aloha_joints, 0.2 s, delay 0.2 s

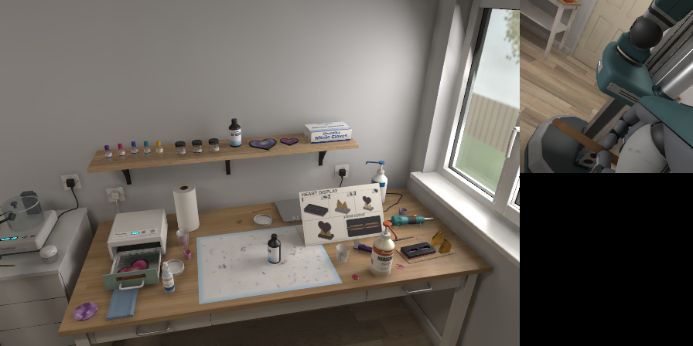R joints -83 34 89 95 -167, 132 415 227, 13 -4 -99, -30 -95 0, 0, tips 18 37 106, 19 57 107, 6 45 64. Torso joints 611. Base. Camera 790 -878 1121, 24 86 -45, 96 -28 -2
[-1.450, 0.598, 1.550, 1.651, -2.914, 0.00, 0.018, 0.037, 0.106, 0.019, 0.057, 0.107, 0.006, 0.045, 0.064, 0.611, 0.000, 0.000, 0.000]

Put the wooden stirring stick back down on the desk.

[-1.448, 0.597, 1.552, 1.650, -2.915, 0.01, 0.018, 0.041, 0.104, 0.019, 0.054, 0.106, 0.006, 0.044, 0.065, 0.611, 0.030, -0.002, -0.113]
